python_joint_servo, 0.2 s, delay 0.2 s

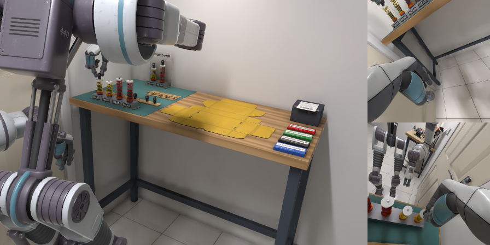R joints 104 10 -84 79 115 -86 -80, 626 174 981, 1 -2 -100, -84 55 -2, 1, tips 21 42 153, 24 72 155, 9 54 93. L joints -22 25 -17 141 -16 -58 36, 274 169 688, 0 0 -100, -100 0 0, 20, tips 22 -38 153, 30 -78 154, 6 -78 154. Torso joints 473. Base. Camera -753 -479 1333, 92 16 -36, 19 -98 6
right.servo_j([1.812, 0.179, -1.472, 1.374, 2.009, -1.495, -1.391])
right.gripper.move(0.001)
right.move_thumb(0.021, 0.042, 0.153)
right.move_index(0.024, 0.072, 0.155)
right.move_middle(0.009, 0.054, 0.093)
left.servo_j([-0.385, 0.442, -0.293, 2.453, -0.284, -1.016, 0.627])
left.gripper.move(0.020)
left.move_thumb(0.022, -0.038, 0.153)
left.move_index(0.030, -0.078, 0.154)
left.move_middle(0.006, -0.078, 0.154)
torso.move(0.473)
base.move(0.000, 0.000, 0.000)

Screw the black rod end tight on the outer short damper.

right.servo_j([1.870, 0.363, -1.580, 1.658, 1.803, -0.977, -0.597])
right.gripper.move(0.000)
right.move_thumb(0.023, 0.059, 0.147)
right.move_index(0.027, 0.055, 0.148)
right.move_middle(0.009, 0.054, 0.089)
left.servo_j([-0.386, 0.442, -0.293, 2.451, -0.284, -1.015, 0.627])
left.move_index(0.030, -0.078, 0.155)
left.move_middle(0.006, -0.079, 0.154)
torso.move(0.474)
